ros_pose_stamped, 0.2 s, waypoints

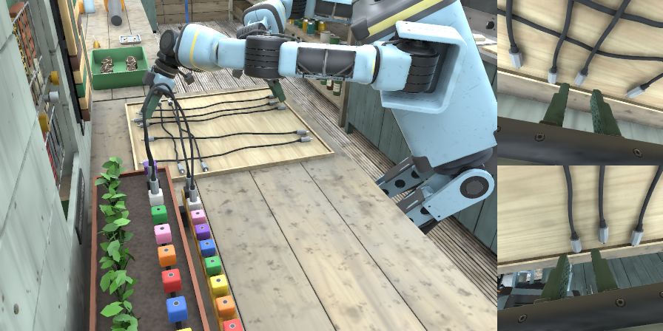R 406 12 55, -35 -24 -90, 56 -83 0, 30. L 760 207 54, 41 29 -87, -56 83 1, 30. Base. Camera 240 1288 577, 17 -84 -52, -98 -20 0
right_pose: {position: {x: 0.4064, y: 0.0123, z: 0.0548}, orientation: {x: 0.933, y: 0.285, z: -0.210, w: 0.066}}
right_gripper: {position: 0.0302}
left_pose: {position: {x: 0.7600, y: 0.2067, z: 0.0541}, orientation: {x: -0.280, y: 0.924, z: 0.081, w: 0.246}}
left_gripper: {position: 0.0303}
base: {forward: 0.0000, left: 0.0000, turn_left: 0.000}

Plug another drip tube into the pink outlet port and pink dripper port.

right_pose: {position: {x: 0.4055, y: 0.0158, z: 0.0316}, orientation: {x: 0.944, y: 0.245, z: -0.212, w: 0.057}}
left_pose: {position: {x: 0.7612, y: 0.2066, z: 0.0326}, orientation: {x: -0.236, y: 0.937, z: 0.066, w: 0.250}}
base: {forward: 0.0000, left: 0.0002, turn_left: 0.000}
